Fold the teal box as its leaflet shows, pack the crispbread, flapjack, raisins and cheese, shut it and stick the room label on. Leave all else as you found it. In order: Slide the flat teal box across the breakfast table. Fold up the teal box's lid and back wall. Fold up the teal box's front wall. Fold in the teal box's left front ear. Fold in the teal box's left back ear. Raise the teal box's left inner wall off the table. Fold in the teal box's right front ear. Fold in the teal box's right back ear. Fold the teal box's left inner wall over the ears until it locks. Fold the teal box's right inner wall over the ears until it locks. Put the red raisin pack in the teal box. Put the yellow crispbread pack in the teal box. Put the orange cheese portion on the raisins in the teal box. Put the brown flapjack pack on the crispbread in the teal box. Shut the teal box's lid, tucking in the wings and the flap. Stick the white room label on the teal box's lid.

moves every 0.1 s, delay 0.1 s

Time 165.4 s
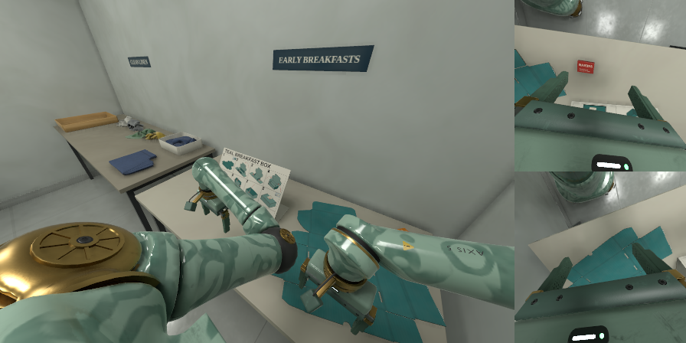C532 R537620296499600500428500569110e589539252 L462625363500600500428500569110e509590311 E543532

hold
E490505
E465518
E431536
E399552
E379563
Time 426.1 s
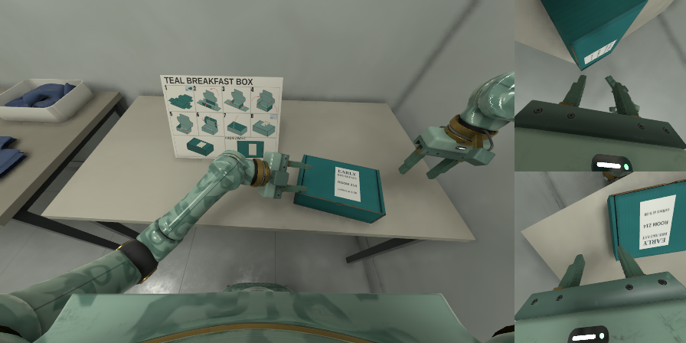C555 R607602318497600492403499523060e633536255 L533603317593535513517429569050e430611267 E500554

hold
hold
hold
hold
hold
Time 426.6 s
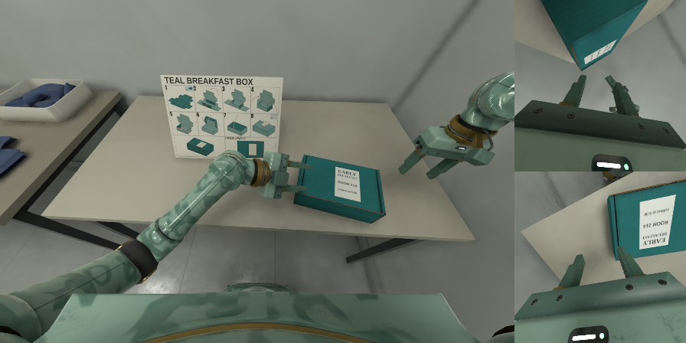C555 R607602318498600492403499523060e633536255 L533603317593535513517429569050e430611267 E500554

hold
hold
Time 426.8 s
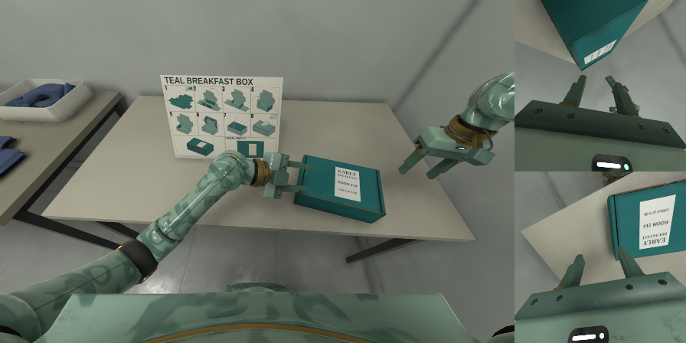C555 R607602318498600492403499523060e633536255 L533603317593535513517429569050e430611267 E500554

hold
hold
hold
hold
hold
hold
hold
R500499500
done
